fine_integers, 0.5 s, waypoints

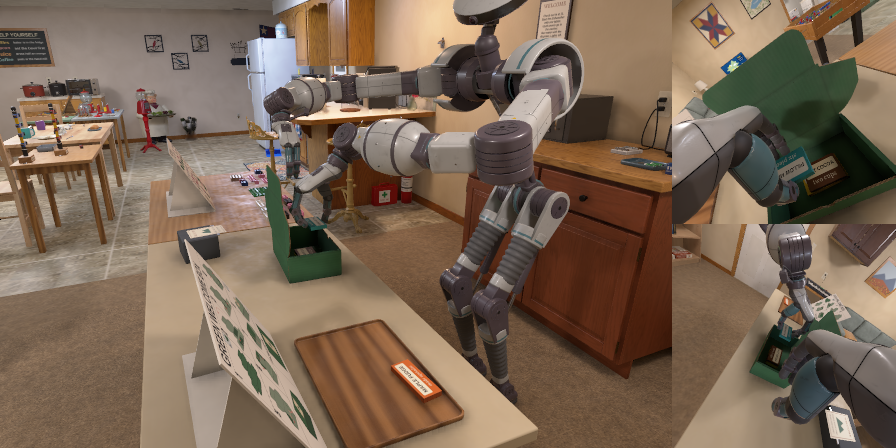R 711 -230 237, 0 0 -100, 16 99 0, 34, tips 22 31 153, 29 86 154, 6 86 155. L 740 48 155, 2 0 -100, -100 0 -2, 46, tips 21 -19 153, 30 -84 155, 6 -86 154. Base. Camera 1126 1207 586, -35 -87 -35, -93 38 -2
71052,-22958,23670,2551,31269,-7,3401,2151,3127,15348,2934,8564,15439,581,8572,15472,73989,4829,15464,-22073,22100,-211,4572,2107,-1893,15331,2986,-8437,15492,561,-8572,15433,0,0,0

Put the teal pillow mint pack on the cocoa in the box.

71084,-22977,23727,2552,31260,10,3357,2165,3130,15353,2931,8601,15437,585,8617,15388,75633,954,7593,-21336,22725,-339,3076,2197,-2729,15262,2971,-7891,15402,563,-8442,15397,-7,-3,2
